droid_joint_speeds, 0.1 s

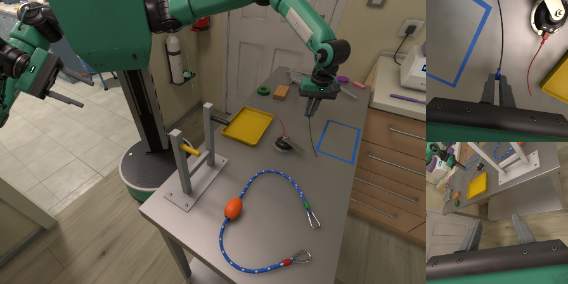R joints 55 28 -36 115 -95 79 28, 538 -11 237, 11 80 -58, 69 -49 -54, 55. L joints -50 115 21 69 -61 67 -37, 560 697 73, 1 -1 -100, -43 -90 0, 9. Torso joints 655. Camera 1074 244 505, -71 13 -70, 20 98 -2

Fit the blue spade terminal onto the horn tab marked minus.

[-0.13, -0.32, -0.22, 0.15, -0.31, -0.17, 0.91, 0.67, 0.86, -0.34, 0.04, 0.73, -0.50, 0.38, 0.04, 1.00, 0.007]
